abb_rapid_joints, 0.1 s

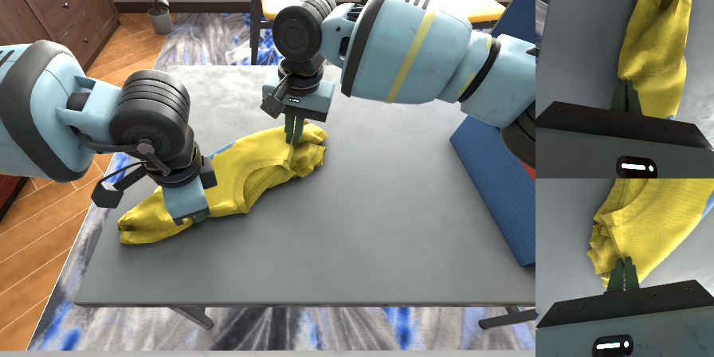R joints 121 14 -88 75 88 -91 -100, 585 -51 42, 0 0 -100, 32 95 0, 4. L joints 126 35 -97 120 -91 85 17, 427 119 24, 0 1 -100, 93 37 0, 3. Torso joints 304. Base. Head 0 54. Camera 218 0 414, 58 0 -81, 0 -100 0
T_ROB_R: MoveAbsJ [121.5,14.3,-87.9,75.4,87.6,-91.1,-100.4], vmax, fine, tool0;
T_ROB_R: g_MoveTo 3.8;
T_ROB_L: MoveAbsJ [125.8,35.1,-97.1,120.0,-91.3,84.5,16.8], vmax, fine, tool0;
T_ROB_L: g_MoveTo 2.7;
Set_torso [304.0];
Set_base [0.0,0.0,0.0];
Set_head [-0.1,54.4];

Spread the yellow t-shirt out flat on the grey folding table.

T_ROB_R: MoveAbsJ [123.0,14.3,-87.0,75.6,88.6,-92.7,-100.2], vmax, fine, tool0;
T_ROB_R: g_MoveTo 5.5;
T_ROB_L: MoveAbsJ [128.4,35.3,-96.7,120.2,-88.5,85.2,16.5], vmax, fine, tool0;
T_ROB_L: g_MoveTo 5.2;
Set_base [0.0,-0.1,0.0];
